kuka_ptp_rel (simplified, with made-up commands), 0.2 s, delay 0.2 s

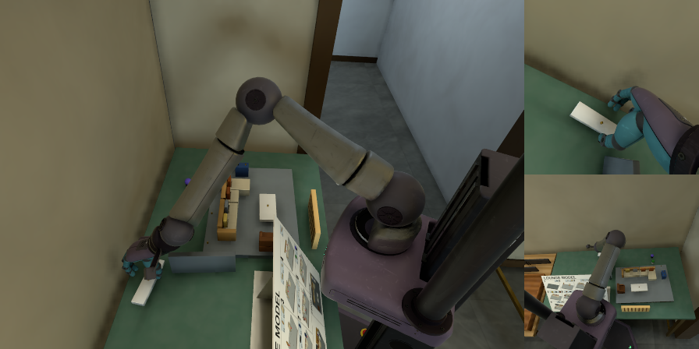R joints 0 68 36 92 59 -31 -77, 589 254 52, 0 0 -100, 96 27 0, 56, tips 15 11 124, 24 83 125, 6 82 125, -10 40 66, -22 40 59. Torso joints 796. Base. Camera 112 560 889, 31 -67 -68, -89 -45 4

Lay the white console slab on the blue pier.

PTP_REL {A1 -0.23, A2 2.03, A3 -0.32, A4 -0.98, A5 -2.32, A6 -0.23, A7 1.51}
GRIP(47.3)
SET_thumb({thumb_x -0.1, thumb_y 6.2, thumb_z 0.0})
SET_index({index_x 0.0, index_y -2.9, index_z -0.5})
SET_middle({middle_x 0.0, middle_y -3.2, middle_z 0.0})
